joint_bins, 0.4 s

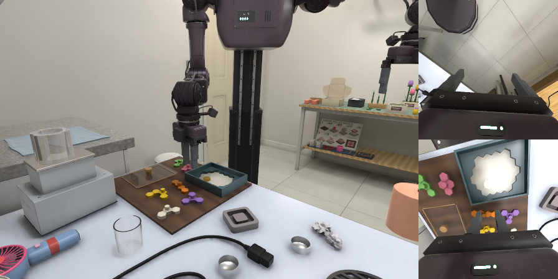R joints -2 0 -4 91 16 -90 34, 440 -212 92, -1 1 -100, 73 69 0, 30. L joints -14 105 -3 116 -68 6 119, 361 423 305, 0 0 -100, 0 100 0, 110. Torso joints 873. Base. Camera 1109 -116 370, -96 -5 -29, -5 100 0

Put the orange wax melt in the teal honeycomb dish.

137 122 149 100 129 149 128 69 129 128 127 128 128 128 128 255 128 128 128 128
